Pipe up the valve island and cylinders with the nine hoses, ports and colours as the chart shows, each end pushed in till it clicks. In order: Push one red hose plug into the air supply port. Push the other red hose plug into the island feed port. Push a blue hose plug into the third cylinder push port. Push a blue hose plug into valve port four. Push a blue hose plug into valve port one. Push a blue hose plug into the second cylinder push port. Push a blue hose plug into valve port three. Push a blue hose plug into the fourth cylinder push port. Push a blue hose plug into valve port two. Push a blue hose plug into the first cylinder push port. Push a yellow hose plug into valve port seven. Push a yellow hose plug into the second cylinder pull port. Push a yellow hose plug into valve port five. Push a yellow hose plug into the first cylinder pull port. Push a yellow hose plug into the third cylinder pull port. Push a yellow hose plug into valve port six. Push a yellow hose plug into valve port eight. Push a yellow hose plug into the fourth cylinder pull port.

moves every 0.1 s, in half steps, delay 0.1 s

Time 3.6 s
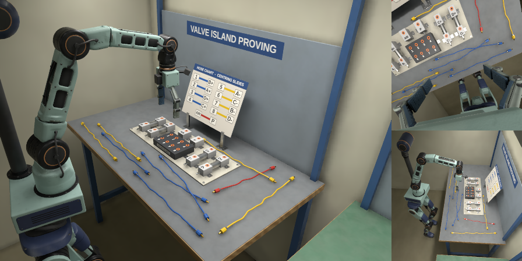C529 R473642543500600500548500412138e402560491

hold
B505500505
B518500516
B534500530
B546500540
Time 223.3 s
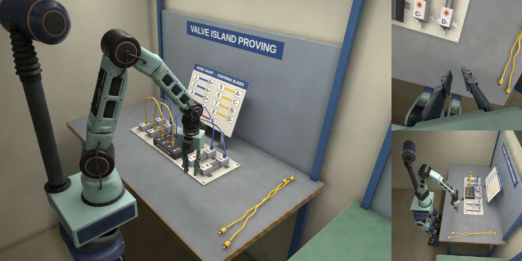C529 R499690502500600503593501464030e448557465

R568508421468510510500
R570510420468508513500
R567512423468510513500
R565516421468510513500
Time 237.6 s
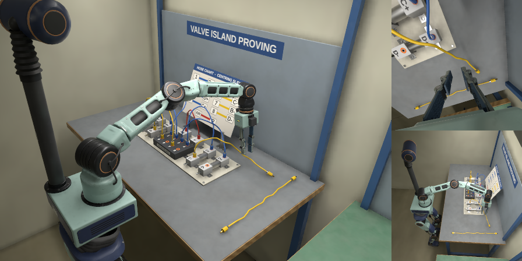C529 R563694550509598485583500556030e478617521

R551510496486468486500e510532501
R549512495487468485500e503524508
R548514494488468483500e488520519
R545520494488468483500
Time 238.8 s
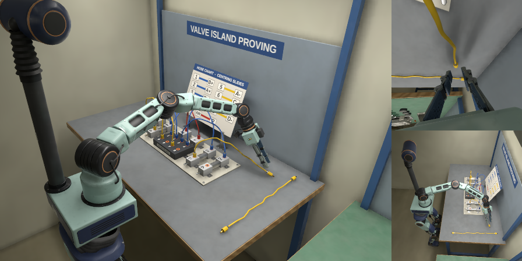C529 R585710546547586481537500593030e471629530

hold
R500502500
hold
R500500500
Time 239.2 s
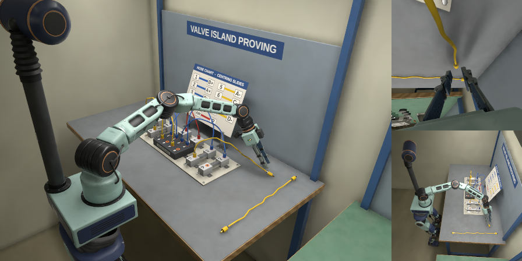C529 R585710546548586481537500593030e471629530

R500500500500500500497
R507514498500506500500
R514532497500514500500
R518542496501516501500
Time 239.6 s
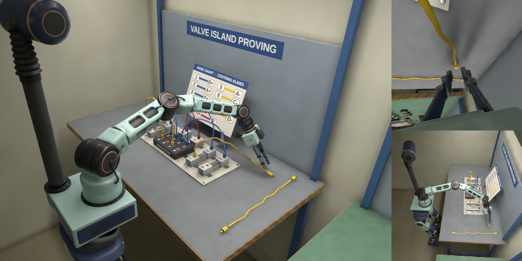C529 R586712545547586480540500592027e472631530

R517540494501512501500
R511532494
R507524498500502500500
R503514500
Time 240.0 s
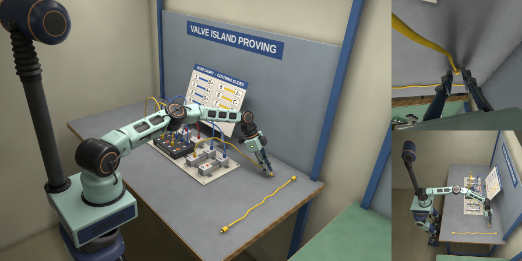C529 R589720544545586476547500588027e479640525

R501508499
R501502499
hold
hold
hold
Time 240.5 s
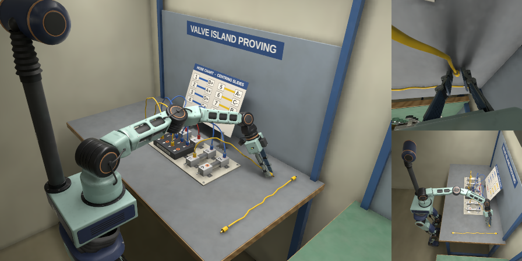C529 R589721544545586476547500588027e480642524

R500500500500500500473
hold
hold
hold
hold
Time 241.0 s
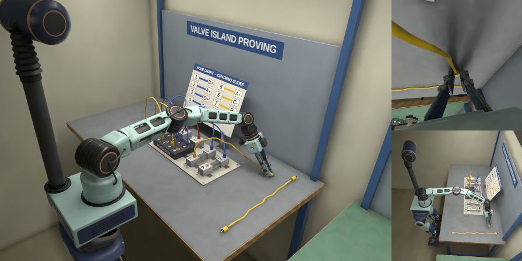C529 R589721544545586476547500588016e480642524

hold
R500488500501502501500
R501464501503508506500
R500450503504514507500
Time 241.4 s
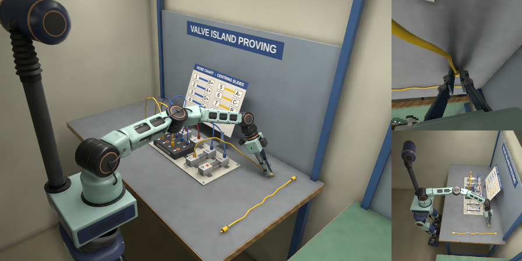C529 R589721544544587476548500588015e480642524

R493456504504516507500
R487462507504514507500
R485464507506514508500
R477466506506516508500e543510450
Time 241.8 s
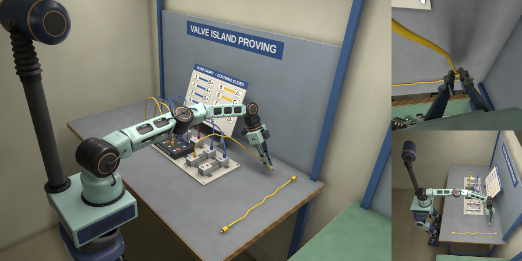C529 R588711545537589475557500582015e487640518

R462470508507520510500e507484490
R444472512510524513500
R425472519513528513500
R414478520511532511500
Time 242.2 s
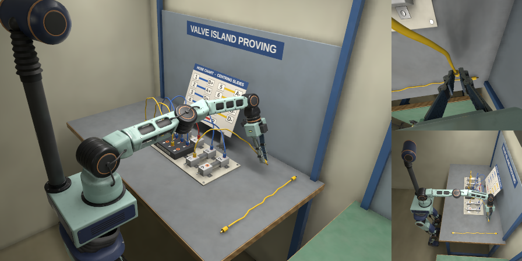C529 R580703548526593476569499573015e488636516

R403482520513534513500
R398484521514532514500
R397486520516532513500
R398488518516534510500
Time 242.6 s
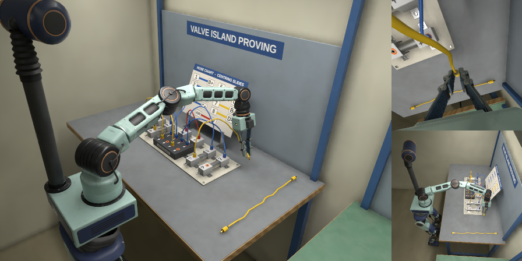C529 R560699552513597482584499554015e471622528

R397490520516534510500
R396492518517532508500
R393492518517532508500
R391492517517532508500e419440497
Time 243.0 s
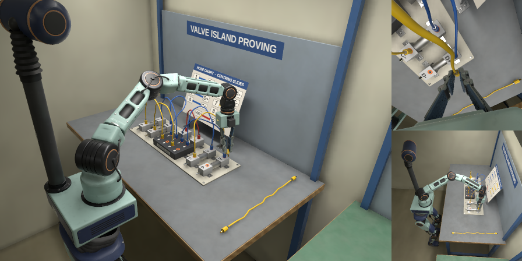C529 R537697557504600493595499531015e453608533

R393496518517532505500e418440490
R393496518517532503500
R391496520517532503500
R391496520517532503500
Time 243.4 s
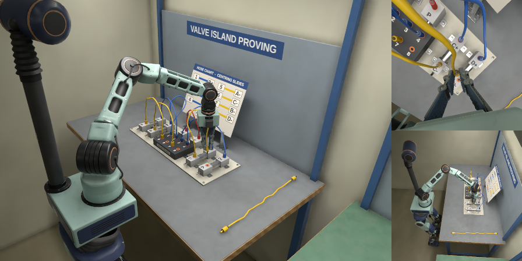C529 R513696561501600506600499507015e434595531

R396496521518532501500
R396496524520532500500
R396496524518530498500
R396496527517532497500
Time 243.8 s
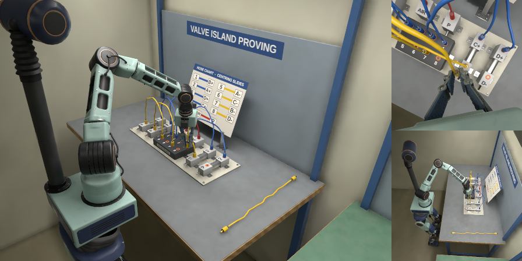C529 R489695566504598521598500482015e414584524

R400496531515532496500
R404496535515532496500
R416494546517532494500
R432494559517532491500
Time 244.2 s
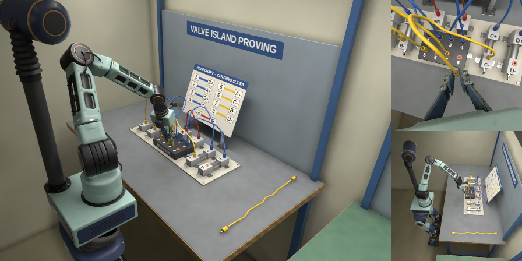C529 R467694573514594531591500458015e393580514

R453494577515532490500
R482494594515532490500
R510502588517530488500
R531512575517532488500
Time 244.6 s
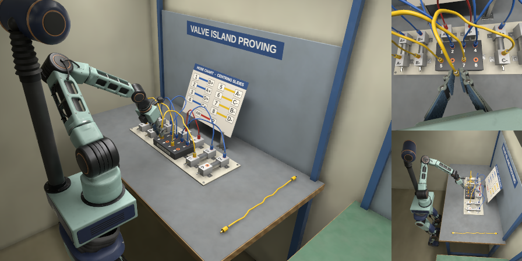C529 R457693589530589535577499437015e376591514

R533526552513526490500
R523540528507514493500
R514540511506506497500
R506526503504502499500
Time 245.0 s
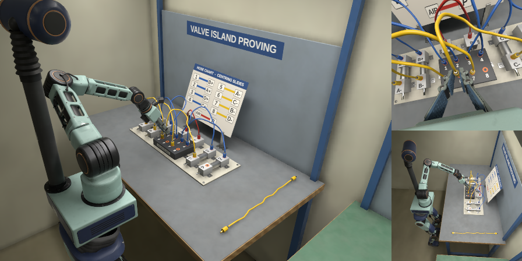C529 R463699601543583535564499423015e371608522

R501514499
R499508499
hold
hold
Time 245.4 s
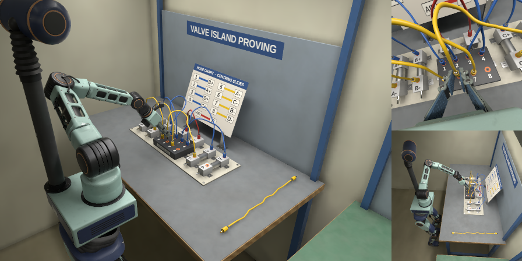C529 R463703601544582537564500423015e371609523

hold
hold
R500502500
R500510497501500499500
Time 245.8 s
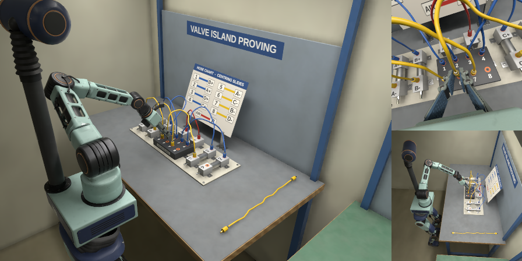C529 R463703601544582537564500423015e371609523

R501520496503500497500
R501518496
R500512497
R499508499
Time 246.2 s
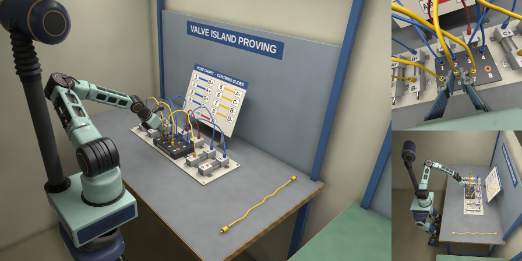C529 R463706600545581538564500423015e371610523

R500510500
R500514500
R500518500499500501500
R500518500
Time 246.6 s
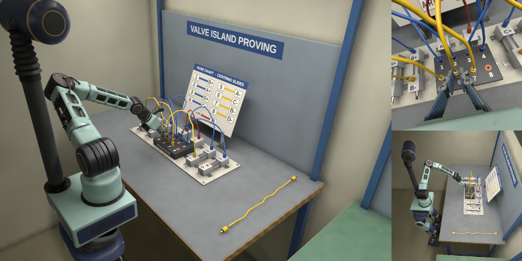C529 R463708600545581538564501423015e371610524

R501512501
hold
hold
hold
R500514500
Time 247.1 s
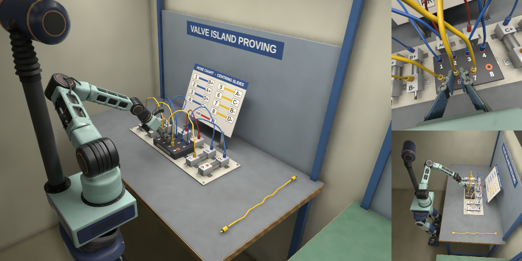C529 R463709600545581537563501423015e372611524

R500522500499500501500
R500528500496500501500
R500534500494500503500
R500532500
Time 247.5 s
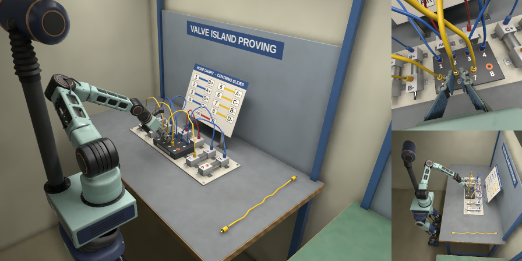C529 R463710600545581537563500423016e372612525

hold
hold
hold
R500512500499500501500
R500502500500500500500
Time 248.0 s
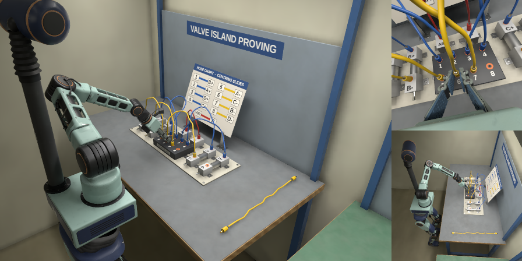C529 R463710600545581537563500423015e372612525

R500498500
R500496500
hold
hold
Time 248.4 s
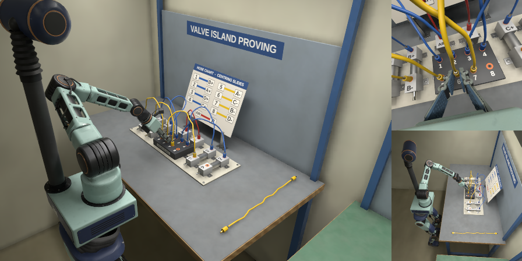C529 R463710600545581537563500422015e371612524

R500496500500500500514
hold
hold
hold
R500502500
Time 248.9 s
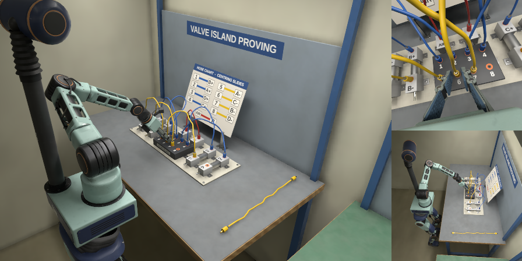C529 R463710600545581537563500422030e371612524

hold
R496492496
R489478489497500503500
R488462472493500507500
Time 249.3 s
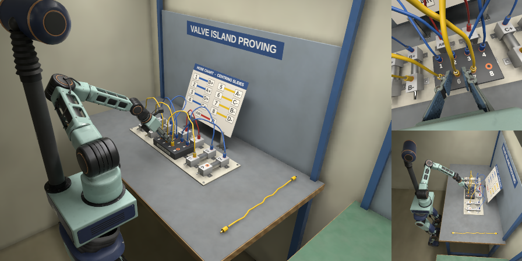C529 R462709600545581537563500423030e371611524

R495450448489498514500
R510450426485498519500
R531466413483500520500
R545482410482500519500
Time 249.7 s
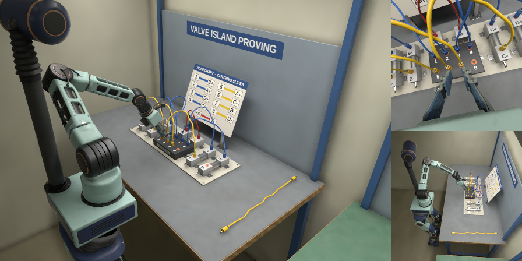C529 R463698587535589530564500423030e373600519

R554488410480498520500
R557492410482498521500
R558494409483500520500
R557494410482500519500
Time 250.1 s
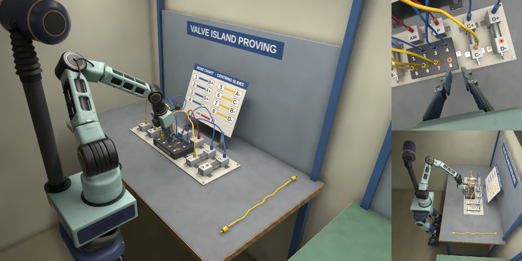C529 R474695567521596519565501424030e387589519

R557494413482498519500
R558496414482498519500
R558498414482500519500
R558498414483500517500
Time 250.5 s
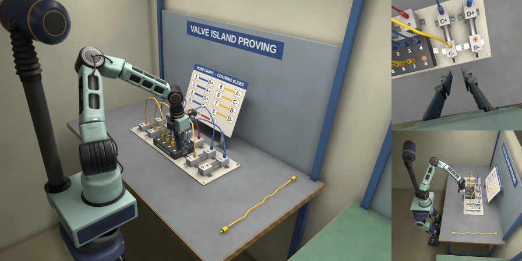C529 R487694548506600506566500425030e404585523

R561498411483498517500
R560500413483498517500
R560500413482500519500
R558500414482500519500
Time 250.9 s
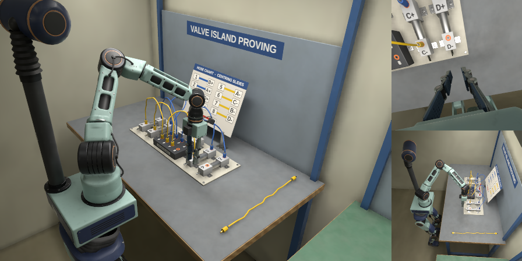C529 R500694528492599494566500425030e422587527

R560502413483498517500
R560504413483498517500
R560504413482498519500
R558504414482498519500
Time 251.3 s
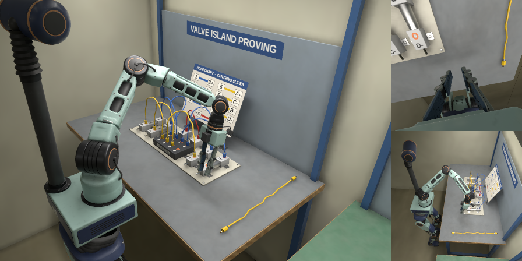C529 R513694509478596481567501426030e443594528

R557506413482498516500
R557508413482498516500
R557508413482498519500
R555514414482500519500
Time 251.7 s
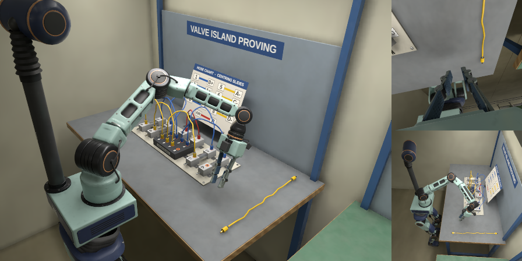C529 R526695490465588468568500426030e464605526

R554520410480500520500
R547532417479498522500
R536550423476496522500
R519560446480498517500
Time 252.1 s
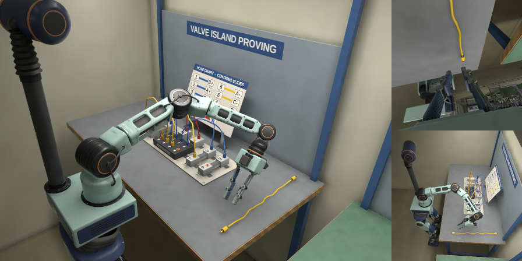C529 R537701471451575455568501427030e485622516

R502558472487498513500
R494546486492498509500
R496528496494500503500
R496514499496500501500
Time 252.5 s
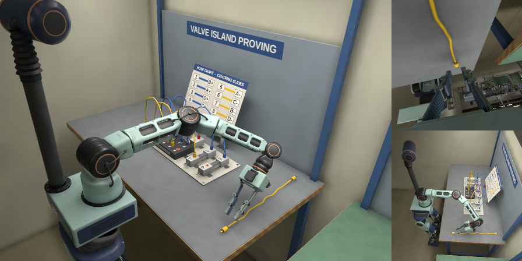C529 R537712464445565448569500427030e493637511

hold
hold
hold
R487520485500502500497
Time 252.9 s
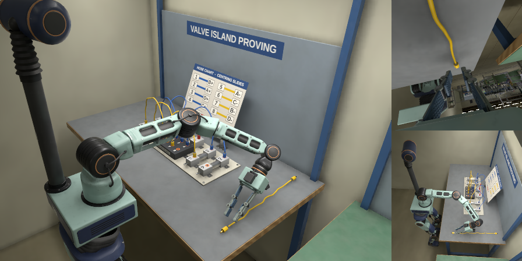C529 R537713464444564447569500427030e493639511

R476536471499504501500
R478536473
R484530485
R491518494
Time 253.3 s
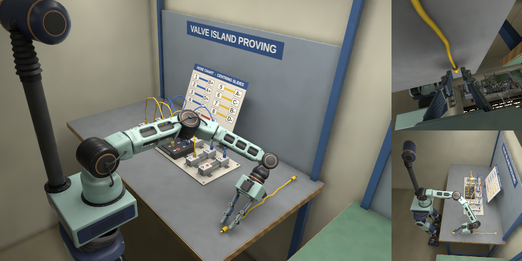C529 R533720459443563448567500426027e492642511

R497510497
R500504497
hold
hold
hold
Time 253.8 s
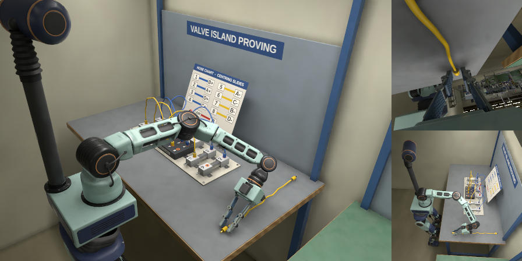C529 R532722459443563448568500426027e492643512

R500500500500500500473
hold
hold
hold
hold
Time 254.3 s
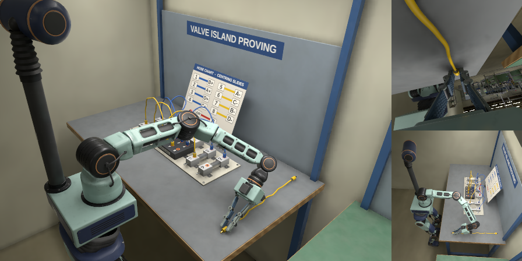C529 R532722459443563448568500426016e492643512

hold
R500486500503500497500e499476501
R499462499507502493500
R490438507513502487500
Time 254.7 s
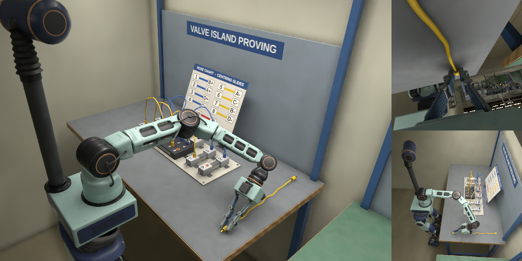C529 R532720459444565449567500426015e492641512

R475424526517500483500
R458428546519500477500
R441448563519502477500
R435464573520502480500
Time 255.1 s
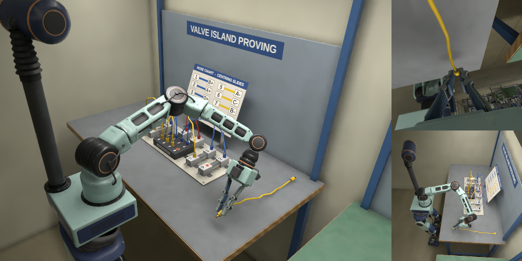C529 R525705466455579459567500426015e481620520

R430474577518502481500
R429482579518502481500e396420518
R429484579520500480500
R428486577520500480500
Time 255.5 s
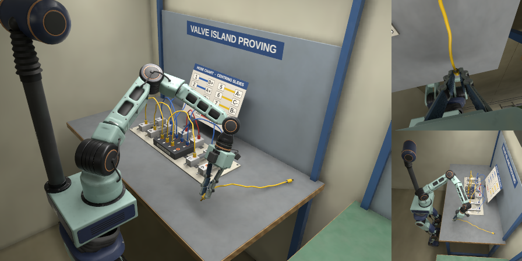C529 R510700483469591472566499425015e458601527

R429488579518502481500
R428490580518502481500
R428492580518502481500
R429492582518502481500
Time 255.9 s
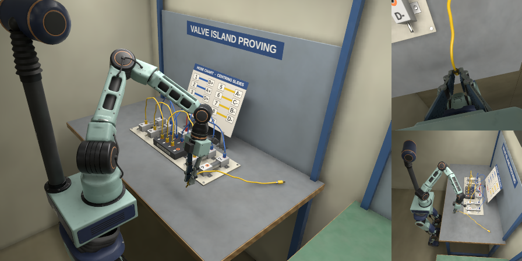C529 R494697500484598485566499425015e432587526

R430492583518500481500
R435492584520500480500
R438492584520502480500e403474450
R440492590520502480500
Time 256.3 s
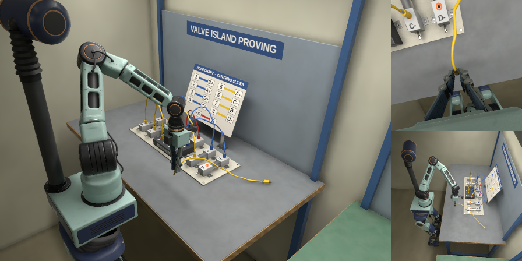C529 R479695519500600499565499424015e407580519

R446494593520500480500
R455494595521500478500
R463492601522500477500
R477492604522500477500
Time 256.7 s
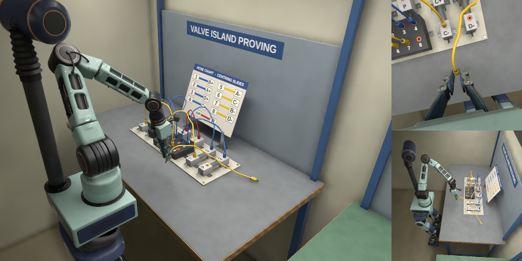C529 R468694540517598513564500423015e387579509

R496494605521500476500
R513494607521500476500
R521494607521500476500
R534502603522500474500
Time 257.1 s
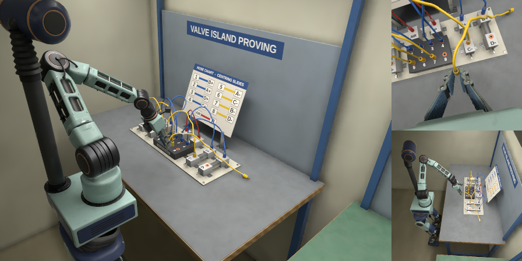C529 R468693563534590528564500423015e376585509

R548514594524500473500
R545526569519500477500e508546544
R530538535513500487500e495558540
R516538513507500493500
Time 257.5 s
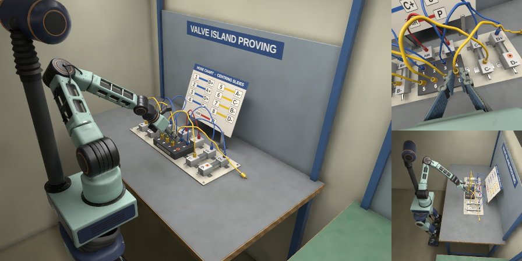C529 R476698581548578539563500423015e376595517

R509528503
R503516500
R501508499
hold
